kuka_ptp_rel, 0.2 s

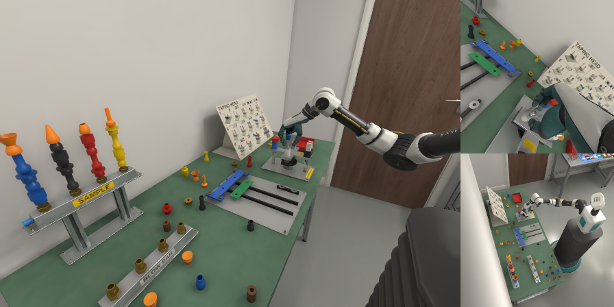R joints 25 44 99 47 -84 2, 521 -437 151, -1 1 -100, 100 9 -1, 24, tips 15 28 124, 24 67 125, 6 67 125, -10 43 56, -22 41 51. Torso joints 378. Base. Camera 295 390 510, 48 -75 -44, -84 -54 -1

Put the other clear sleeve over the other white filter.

PTP_REL {A1 -0.20, A2 -0.33, A3 -0.66, A4 -0.29, A5 0.62, A6 -0.52}
GRIP(9.2)
